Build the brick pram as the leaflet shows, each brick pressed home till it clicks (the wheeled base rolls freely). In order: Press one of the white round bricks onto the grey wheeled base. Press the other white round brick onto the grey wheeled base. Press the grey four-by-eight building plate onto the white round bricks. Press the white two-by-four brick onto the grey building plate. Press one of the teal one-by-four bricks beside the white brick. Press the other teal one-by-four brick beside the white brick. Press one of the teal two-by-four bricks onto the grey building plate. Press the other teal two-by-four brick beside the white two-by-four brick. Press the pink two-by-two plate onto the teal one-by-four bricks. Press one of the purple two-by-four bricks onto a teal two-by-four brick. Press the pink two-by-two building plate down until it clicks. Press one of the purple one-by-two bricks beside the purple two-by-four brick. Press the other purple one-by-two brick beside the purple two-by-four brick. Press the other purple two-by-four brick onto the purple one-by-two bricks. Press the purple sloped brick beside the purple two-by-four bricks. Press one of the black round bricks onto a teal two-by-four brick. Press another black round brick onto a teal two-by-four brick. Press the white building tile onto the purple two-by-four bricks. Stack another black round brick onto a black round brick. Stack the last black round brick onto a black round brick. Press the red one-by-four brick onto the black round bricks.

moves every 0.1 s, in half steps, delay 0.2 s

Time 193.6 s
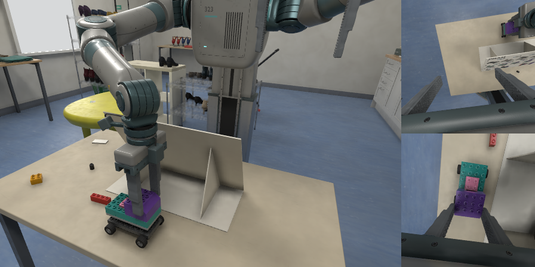C525 R471605364500600500538500592063e428514434 L546515368500600500408500539128e627462390

R497510504
R499500503
R499498503
R499498503500500500511
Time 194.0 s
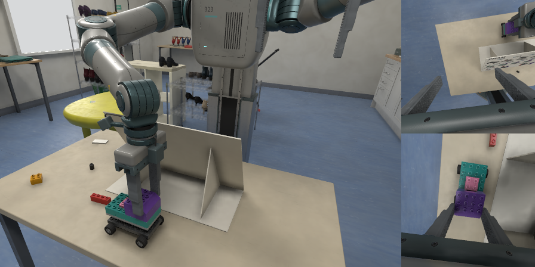C525 R471605364500600500538500592063e428514434 L546515367500600500408500539128e627462389

hold
hold
hold
R499492503
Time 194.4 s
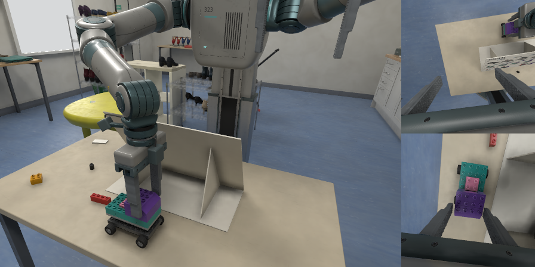C525 R471606364500600500538500592074e427514434 L546515367500600500408500539128e627462390

R499478503e501486497
R496458504e491472500
R480430513e471454506
R456412524
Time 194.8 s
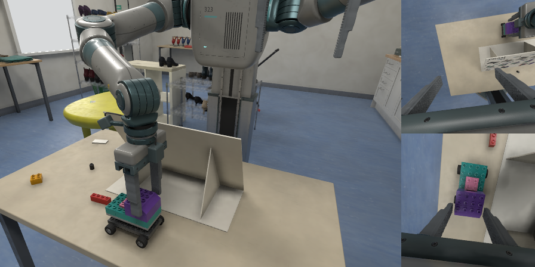C525 R471604364500600500538500592074e427514434 L546515367500600500408500539128e627462390

R426416540
R399436553500498500460
R383458562e401470561
R376468565
